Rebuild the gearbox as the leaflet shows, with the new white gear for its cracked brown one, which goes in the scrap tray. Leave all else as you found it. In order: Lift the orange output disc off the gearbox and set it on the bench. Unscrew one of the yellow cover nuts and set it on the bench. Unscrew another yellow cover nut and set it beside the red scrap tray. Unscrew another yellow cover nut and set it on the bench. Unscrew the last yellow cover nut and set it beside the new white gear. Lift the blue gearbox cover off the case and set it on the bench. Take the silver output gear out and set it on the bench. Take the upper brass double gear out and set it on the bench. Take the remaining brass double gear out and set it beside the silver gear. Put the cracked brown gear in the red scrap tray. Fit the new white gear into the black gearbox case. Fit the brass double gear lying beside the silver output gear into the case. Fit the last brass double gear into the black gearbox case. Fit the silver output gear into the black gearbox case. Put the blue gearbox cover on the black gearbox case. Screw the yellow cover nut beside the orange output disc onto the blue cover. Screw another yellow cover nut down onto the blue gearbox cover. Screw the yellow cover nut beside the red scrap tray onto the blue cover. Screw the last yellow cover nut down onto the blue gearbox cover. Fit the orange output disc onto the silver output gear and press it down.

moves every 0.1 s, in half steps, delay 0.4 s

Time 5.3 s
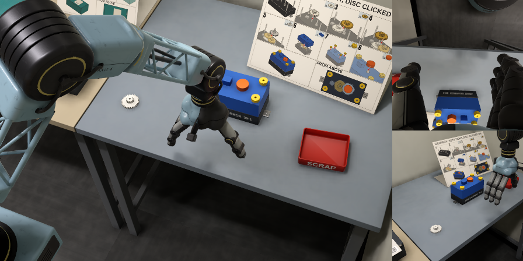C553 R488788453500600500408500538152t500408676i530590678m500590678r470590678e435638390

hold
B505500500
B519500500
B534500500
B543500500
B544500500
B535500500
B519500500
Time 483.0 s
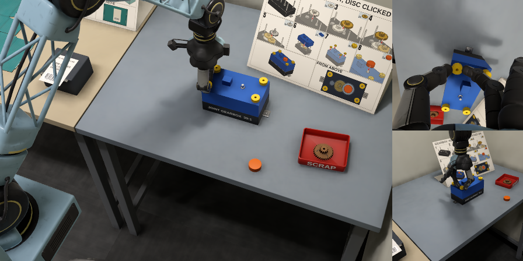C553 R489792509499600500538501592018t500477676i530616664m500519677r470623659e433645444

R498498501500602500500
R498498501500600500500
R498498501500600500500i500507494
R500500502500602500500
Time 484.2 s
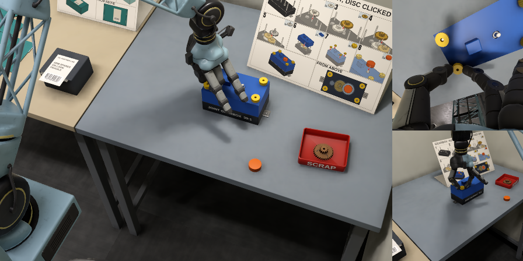C553 R489792508499600500548500412018t500478675i530623658m500520678r470623659e413648463

R496500501498598500500
R496500501500594500500
R496500501500588500500
R496500501500578500500
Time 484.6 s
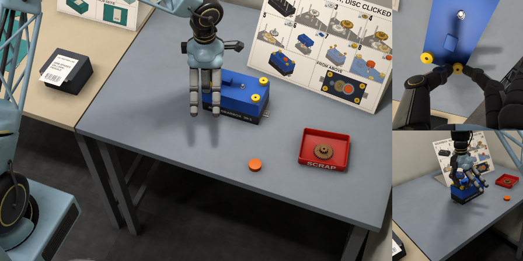C553 R489792508499600500485500401018t500479675i530625657m500520678r470623659e408650469

R495500503500564500500
R498500501500546502500
R497500503500524502500
hold
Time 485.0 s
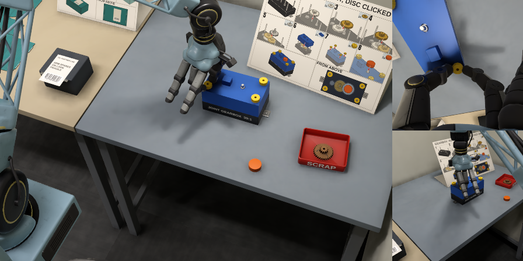C553 R489792508500600501422500437018t500478675i530625657m500519678r470623659e400656477

R496500501
hold
R495500503500504500500t500509497i500501499m500486495r500503498
R495500503500518500500t500502499i500501500m500498499r500501499e480518522
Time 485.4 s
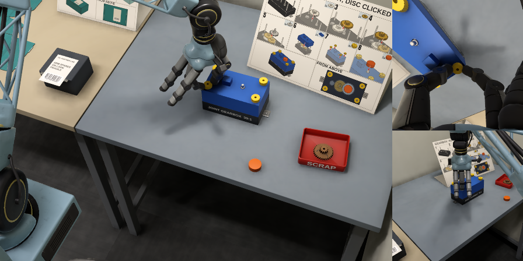C553 R489792508500600500410500456018t500478675i530625657m500519678r470623659e398658479

R495500503500526500500t500499500m500501500r500499500e470528532
R497498503498522500500r500499501e473526529
R498494500500500500500t500500499i500501499m500501500r500498502e487512513
R500492498500456500500m500501500r500497503
R500494498500420500500t500497500m500504500r500499501
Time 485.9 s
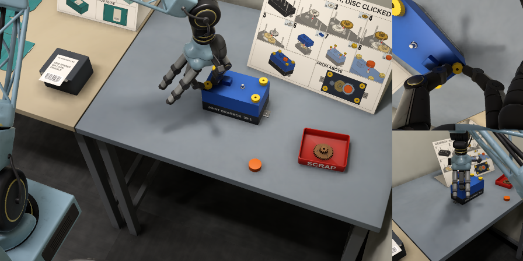C553 R488792509500600500406500466021t500476676i530624658m500520678r470624658e394661483

R500500498500408500500t500494500m500506500r500502499
R500506500500406500500t500495500
R500506500500406500500t500497500r500502498
R502502499500408500500
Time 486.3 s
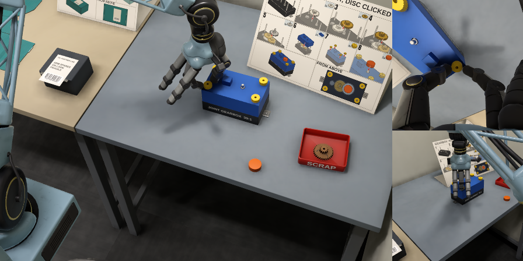C553 R488791508500600500418500442023t500476675i530623658m500522678r470621660e395659482

R502500499500408500500
R500498500500422500500r500503497
R500498500500458500500
R500500500500488500500r500504496
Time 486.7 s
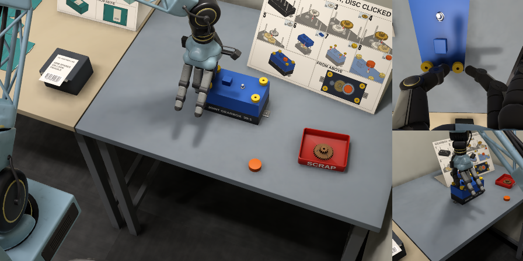C553 R488792508500600500475500403033t500471675i530623658m500527678r470622659e402654475

hold
Rr500504496
Rt500502500m500497500r500503497
Rt500504500m500495500
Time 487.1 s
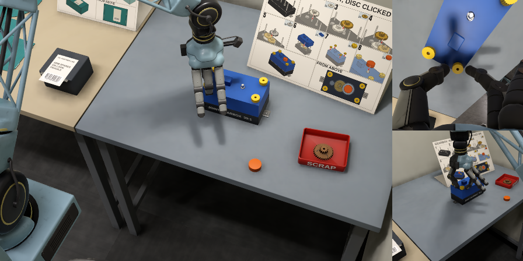C553 R489792508500600500512500401033t500471675i530623658m500527678r470622660e405652471

hold
Rt500504500m500495500
Rt500504500m500495500
Rt500504501m500499500
Rt500504501
